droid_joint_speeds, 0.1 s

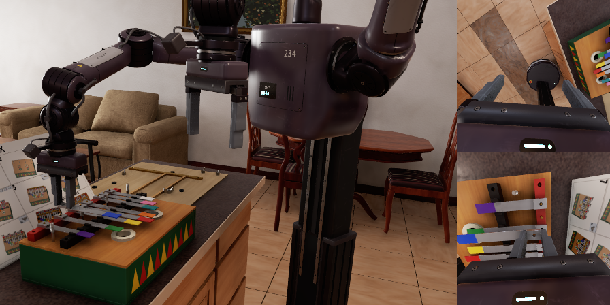R joints 95 33 -115 67 -70 13 93, 588 -259 169, -1 0 -100, 54 -84 -1, 26. L joints 144 32 -131 104 -72 40 152, 478 186 410, 0 0 -100, 0 -100 0, 110. Torso joints 917. Base. Camera 897 737 548, -62 -75 -24, -78 63 5

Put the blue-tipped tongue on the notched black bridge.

[-0.19, -0.28, -0.07, -0.57, 0.10, 0.15, -0.21, 1.00, 0.01, 0.01, 0.01, 0.03, 0.00, 0.00, 0.02, 0.00, 0.000, 0.000, 0.000, 0.00]
